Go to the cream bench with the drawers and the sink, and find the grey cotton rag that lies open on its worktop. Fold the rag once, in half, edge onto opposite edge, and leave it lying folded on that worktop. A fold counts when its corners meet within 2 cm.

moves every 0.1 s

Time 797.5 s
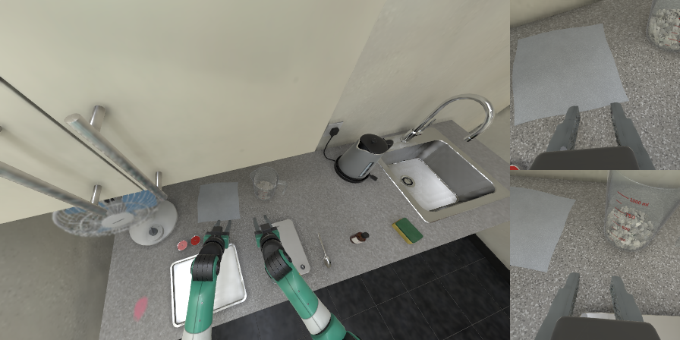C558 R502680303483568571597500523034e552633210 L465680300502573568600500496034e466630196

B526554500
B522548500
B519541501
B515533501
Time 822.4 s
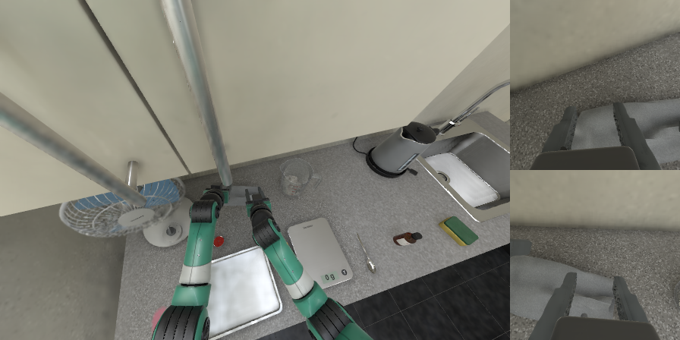C558 R495660326485559579598500519040e538626227 L465658332504572569600500495040e462610228

R500529500e500529500 L500528500e500529500
R500522500e500524500 L500522500e500524500
Re500515500 Le500515500
R500505500
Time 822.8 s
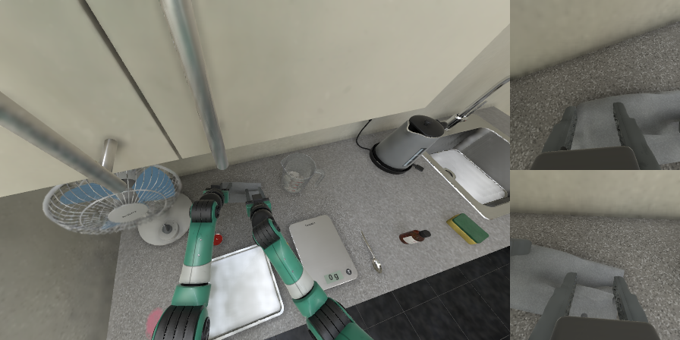C558 R495659326485559579598500519040e538626227 L465658332504572570600500495040e462610228

hold
hold
R499507504497500499500 L501507503
R498513508494500498500 L502513507
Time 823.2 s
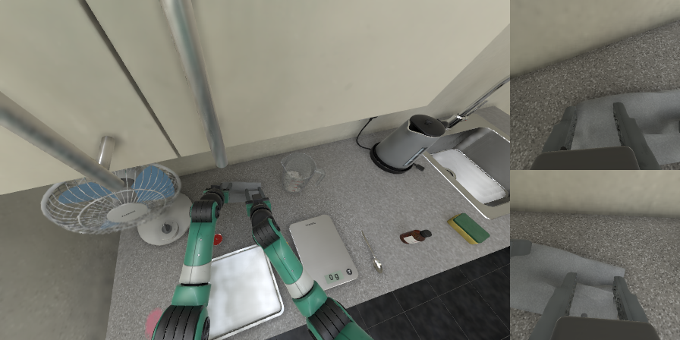C558 R494660327485560579598500519040e538626227 L466659332504572569600500495040e462609228

R498517510493500498500 L503518509
R498517510493500498500 L503519510502501500500
R499517508493500499500 L502520509504501499500
R499515507494499499500 L501519508506500499500
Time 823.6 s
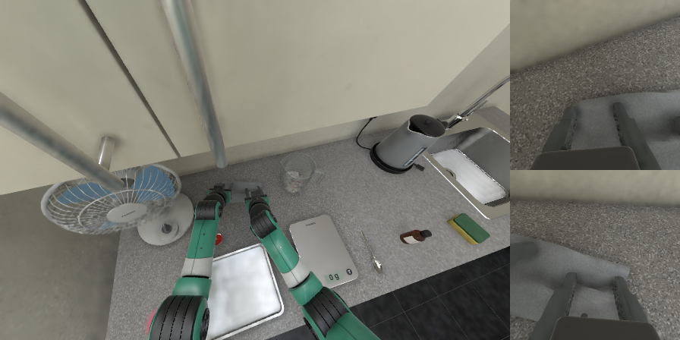C558 R494666330486566574598500518040e535623233 L467665335505570571600500494040e463605232

L499513506506500499500
R500506502497500499500
hold
R500501500499500500500
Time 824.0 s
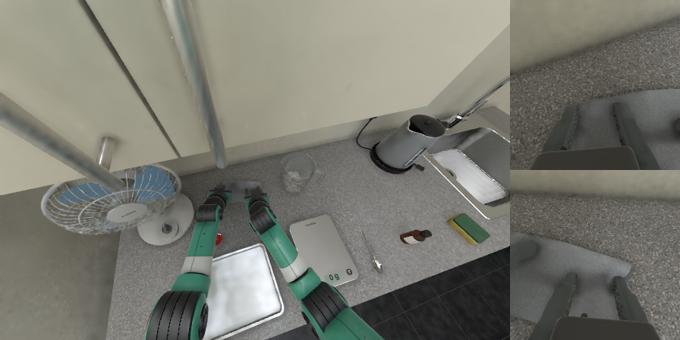C558 R494667331487568572598499519040e534621235 L466667337505567574600499494040e463602234

R500501500
L500502498
hold
hold
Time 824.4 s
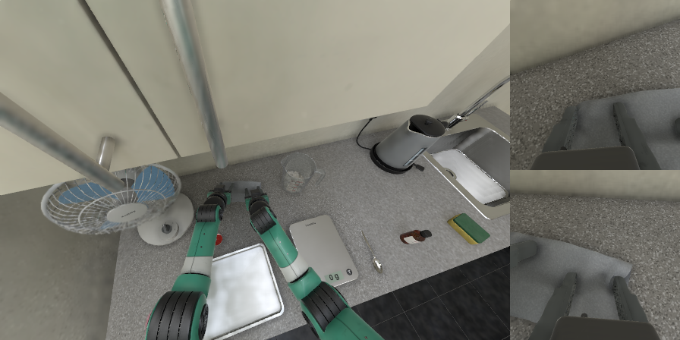C558 R494667331486568572598500519040e535621235 L466667337505567574600500494040e463602234

hold
R501494499503500500500 L500496497497500500500
R501487497506500501500 L500489495495500500500
R501477491510500502500 L500479488
R501471485513500503500 L500471481498500500500
